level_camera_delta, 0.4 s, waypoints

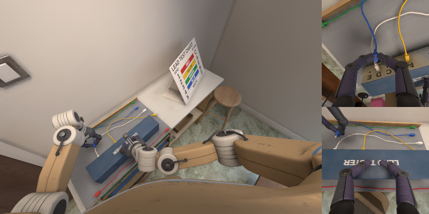R -165 629 243, -51 69 52, 72 0 70, 20, tips 0 -19 146, 0 18 147. L -342 645 237, -1 100 -1, 90 1 43, 5, tips 0 11 145, 0 -10 146. Base. Camera 737, 0 81 59, 100 0 0

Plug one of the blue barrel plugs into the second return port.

R502508500499500499507t500495502i500504502 L560521510501460500495t500476487i500535478 B500500500
